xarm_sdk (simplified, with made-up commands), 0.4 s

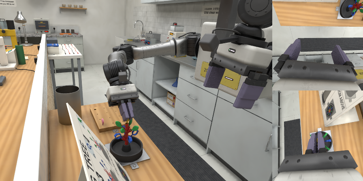R 525 63 1000, 0 74 -68, 100 1 0, 6. L 388 296 1159, 16 -7 -99, -16 -99 4, 94. Camera 728 566 1306, -39 -85 -37, -92 40 4
right.set_servo_cartesian([524.6, 63.5, 1000.4, 180.0, -47.5, 90.3])
right.set_gripper_position(52)
left.set_servo_cartesian([387.7, 295.9, 1159.1, 177.7, -9.5, -9.0])
left.set_gripper_position(850)

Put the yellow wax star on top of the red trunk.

right.set_servo_cartesian([524.9, 63.7, 999.6, 179.3, -47.7, 90.8])
right.set_gripper_position(215)
